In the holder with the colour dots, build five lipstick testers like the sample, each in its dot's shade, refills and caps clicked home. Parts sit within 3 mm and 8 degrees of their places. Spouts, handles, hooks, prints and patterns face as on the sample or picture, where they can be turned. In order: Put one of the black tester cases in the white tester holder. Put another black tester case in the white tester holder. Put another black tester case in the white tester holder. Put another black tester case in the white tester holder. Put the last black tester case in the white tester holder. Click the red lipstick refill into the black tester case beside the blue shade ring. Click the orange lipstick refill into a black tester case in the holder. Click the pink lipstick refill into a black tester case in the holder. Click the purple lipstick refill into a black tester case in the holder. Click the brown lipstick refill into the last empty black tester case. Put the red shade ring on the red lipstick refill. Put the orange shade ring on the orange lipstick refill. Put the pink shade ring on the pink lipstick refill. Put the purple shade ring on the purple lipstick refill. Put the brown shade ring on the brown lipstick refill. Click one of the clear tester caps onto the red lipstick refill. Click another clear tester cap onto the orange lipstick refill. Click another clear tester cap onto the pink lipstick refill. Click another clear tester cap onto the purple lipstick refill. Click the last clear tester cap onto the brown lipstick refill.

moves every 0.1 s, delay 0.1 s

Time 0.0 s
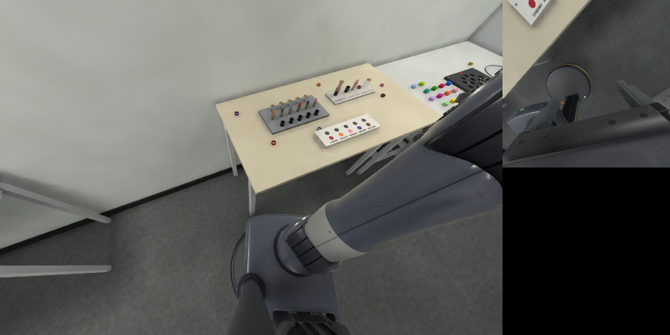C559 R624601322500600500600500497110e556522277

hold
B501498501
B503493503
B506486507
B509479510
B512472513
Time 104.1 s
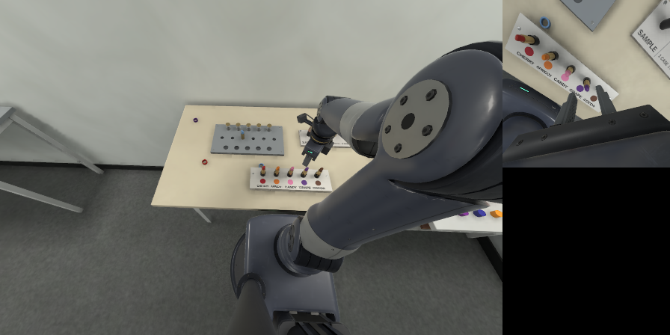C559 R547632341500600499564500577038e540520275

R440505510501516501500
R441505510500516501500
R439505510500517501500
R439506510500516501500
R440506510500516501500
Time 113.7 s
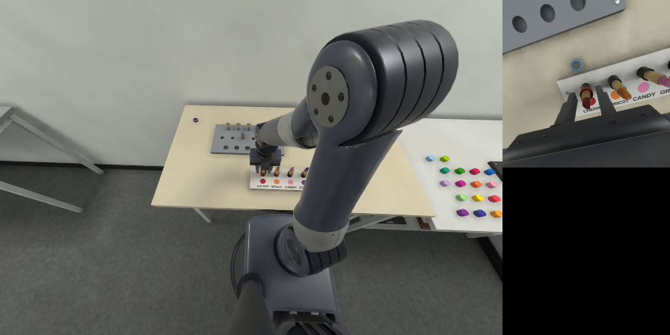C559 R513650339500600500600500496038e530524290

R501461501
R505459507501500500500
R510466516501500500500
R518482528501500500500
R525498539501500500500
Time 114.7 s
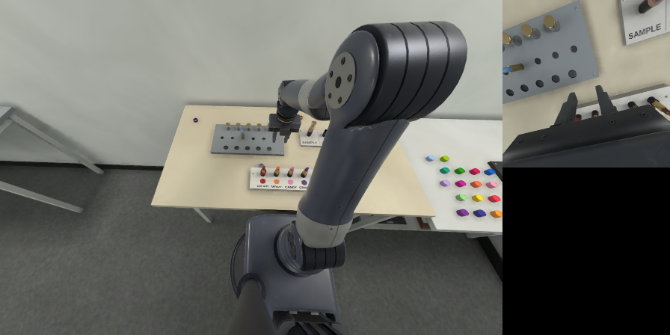C559 R532637370499600503600501496038e536526298

R531514549502500500500
R531514549502500500500
R531514550503500499500
R530514550
R530514550502500500500
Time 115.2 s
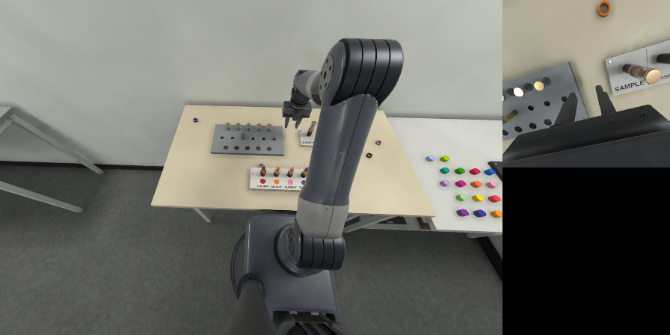C559 R550646400500600506600500497038e544542325

R530514550502500500500
R531514549502500500500
R528513544502500500500
R523512537502500499500
R515511525502500499500
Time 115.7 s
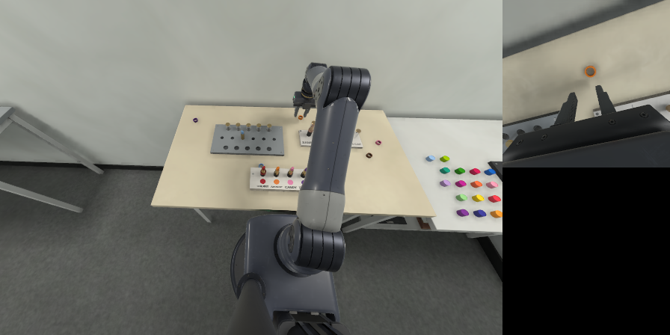C559 R566653424500600509600501497038e552563342

R508509514
R503504505
R501501501
hold
hold
hold
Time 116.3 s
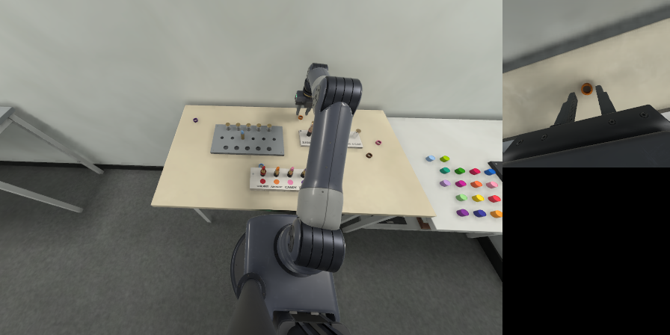C559 R568656428500600510600500497038e553568344

hold
R500499498
R500498498
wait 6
R500507500
R501514500
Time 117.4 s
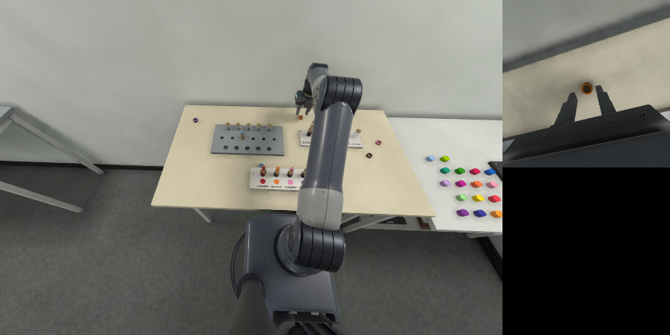C559 R568656428500600510600500497038e553567344

R501516500
R500513499
R500508499
hold
hold
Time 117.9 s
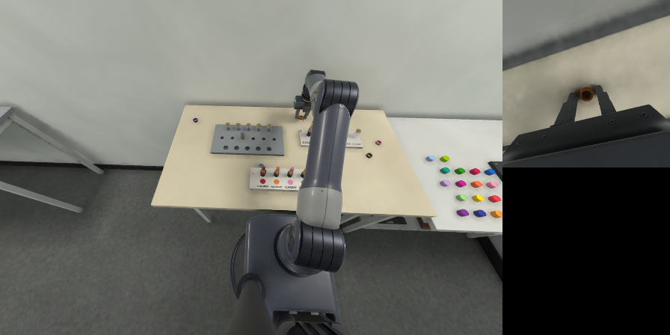C559 R568663428500600510600500497038e554571346

R500499499500500500462
hold
hold
hold
hold
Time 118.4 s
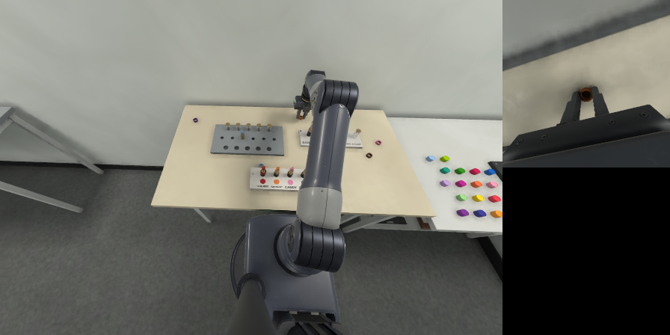C559 R568663428500600510600500497023e554571346

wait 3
R498496494
R495492488
R490488476
R485487465
R480485455
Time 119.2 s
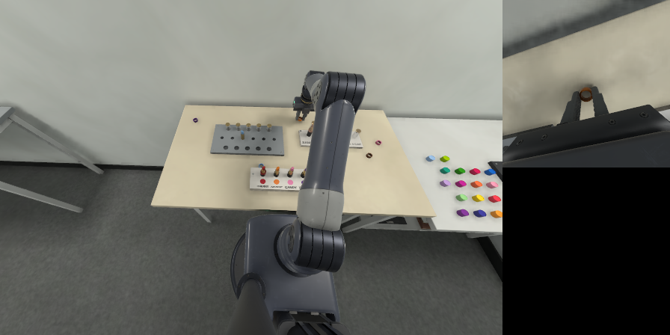C559 R564659419500599510600500496023e551559339

R477484449
R477484447
R477484447
R476484446
R477484446
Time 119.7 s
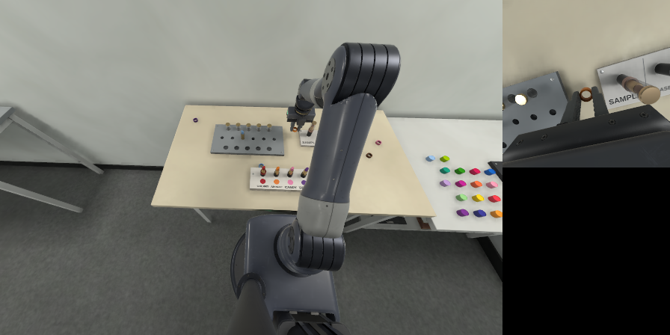C559 R552651394500599510600500496023e546541324

R477485447
R477485447
R476484447
R476484447
R477484447
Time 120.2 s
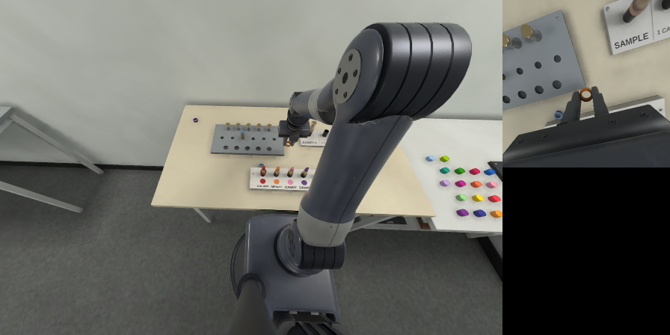C559 R539643365500599510600500496023e540527301

R478485448
R479488453
R482493460
R488500473
R494506486
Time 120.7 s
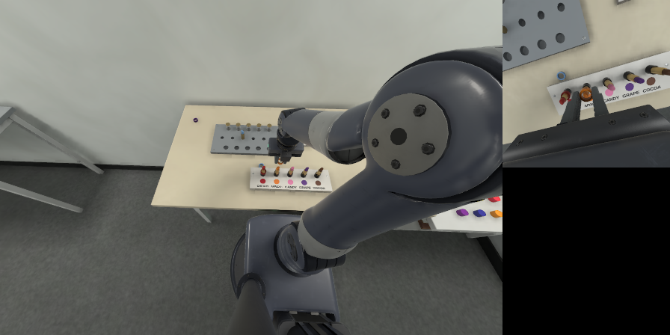C559 R528637340501599510600500496023e538520274

R498506495
hold
hold
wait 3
R501500501
hold
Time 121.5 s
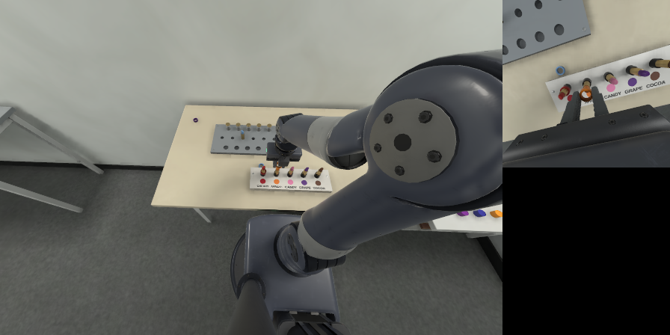C559 R527639338500600510600500496023e538520274

hold
hold
R500505500
R500511500
R501515500
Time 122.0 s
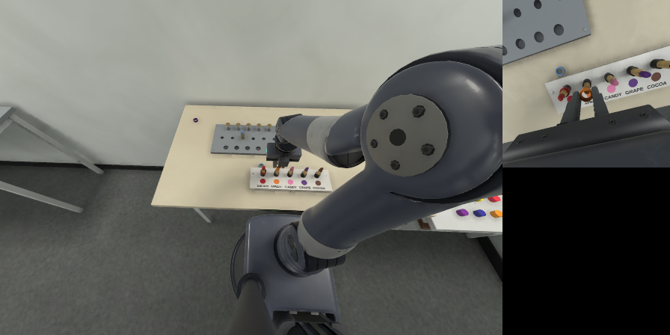C559 R527641339500600510600500496023e538520277

R501517499
R501518499
R500518500
R500516500
R501513500
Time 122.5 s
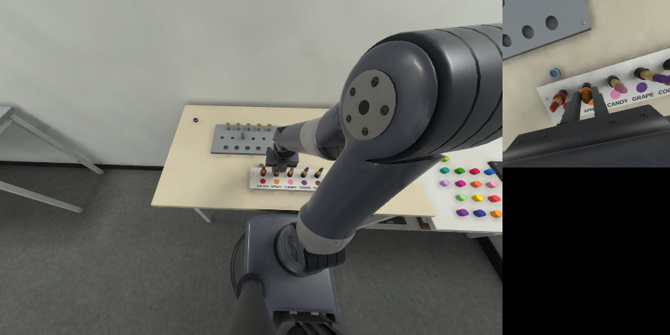C559 R527650339500600509600500496023e536522285

R501507499
hold
hold
hold
R500500500500500500515
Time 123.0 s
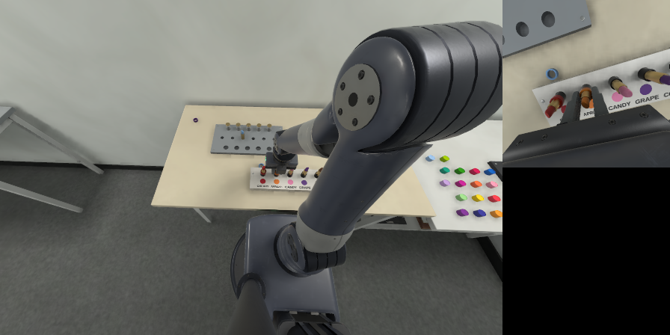C559 R527653338500600510600500496023e535523288

hold
hold
hold
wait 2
R501493500
R501484500
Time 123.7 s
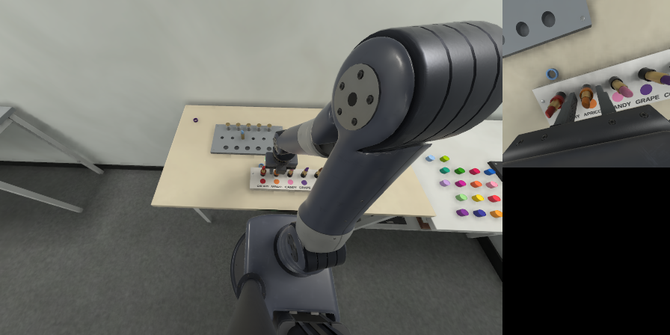C559 R527652338500600509600500496038e535522287

R501470500
R502458501
R510458503
R522465507
R537483512
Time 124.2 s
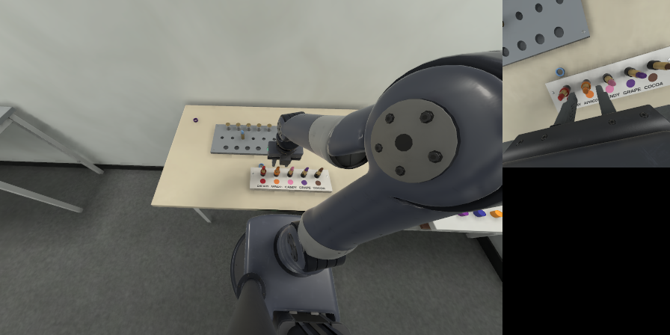C559 R530634340500600510600500496038e539520270

R549499517
R555508520
R557511520
R558512520
R560512521
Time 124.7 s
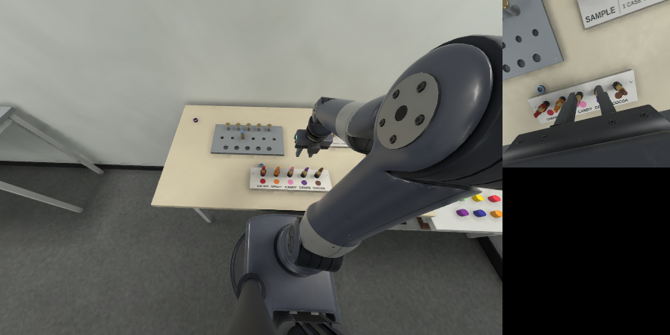C559 R558634349499600510600501497038e544521283

R559512520
R559512520
R558512520
R558512521
R558512521
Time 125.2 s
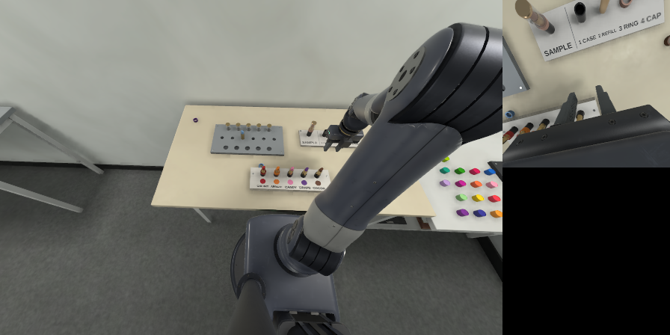C559 R586640359499600510600501497038e556527297

R558512520
R559512520
R558512520
R557512520
R557511520
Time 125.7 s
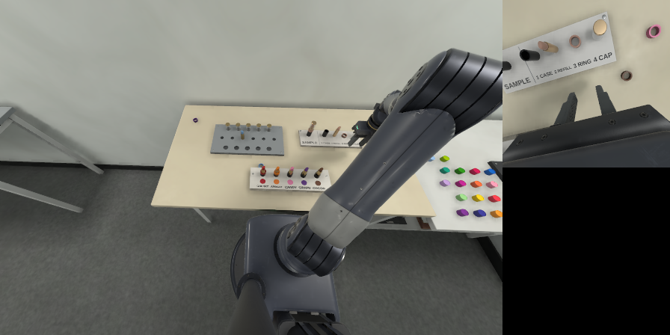C559 R621647371499600510600501497038e579543312

R557511520
R556511520
R552512518
R544511515
R530510510
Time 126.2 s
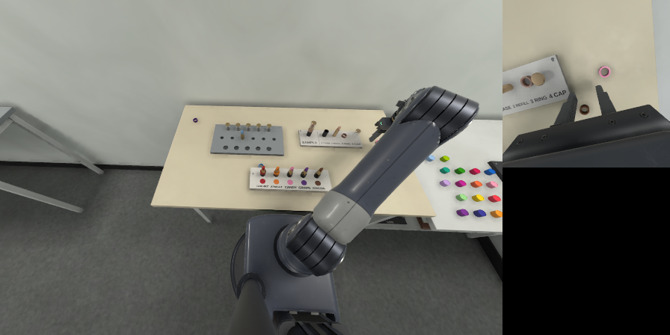C559 R651653381499600510600501497038e596566321

R516508506
R506504503
hold
hold
hold
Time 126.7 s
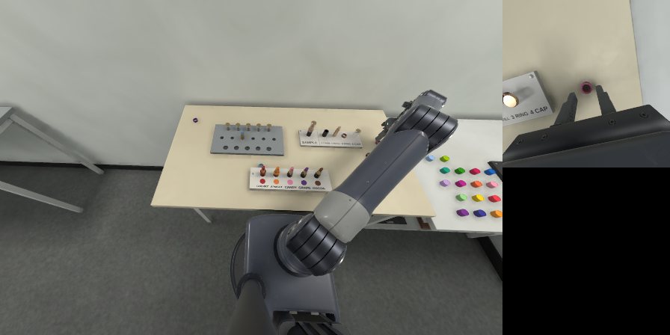C559 R658656384500600510600500497038e599572323

hold
hold
R499498498
hold
hold
hold
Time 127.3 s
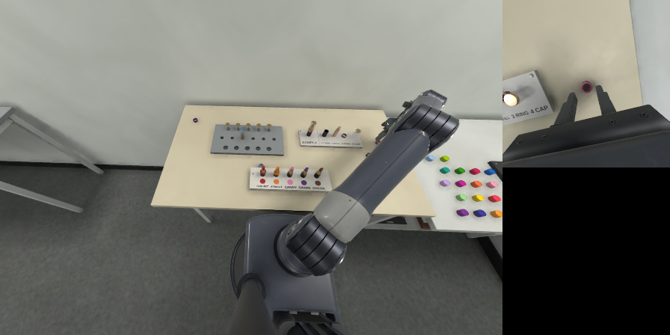C559 R658656384500600510600500497038e599572322

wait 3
R499506501
R500513503
R500516503
R500513501
R500507500
hold
